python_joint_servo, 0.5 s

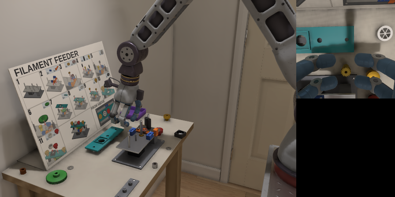R joints -1 30 110 0 32 92, 850 12 55, 15 0 -99, 0 -100 0, 25, tips 18 -20 131, 18 20 131, -18 20 131, -18 -20 131. Torso joints 383. Base. Camera 396 762 495, 41 -83 -37, -90 -44 -1
arm.servo_j([-0.023, 0.517, 1.914, -0.006, 0.557, 1.599])
arm.gripper.move(0.025)
arm.move_thumb(0.018, -0.020, 0.131)
arm.move_index(0.018, 0.020, 0.131)
arm.move_middle(-0.018, 0.020, 0.131)
arm.move_ring(-0.018, -0.020, 0.131)
torso.move(0.383)
base.move(0.000, 0.000, 0.000)

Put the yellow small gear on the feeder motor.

arm.servo_j([-0.022, 0.571, 1.936, -0.005, 0.480, 1.596])
arm.gripper.move(0.024)
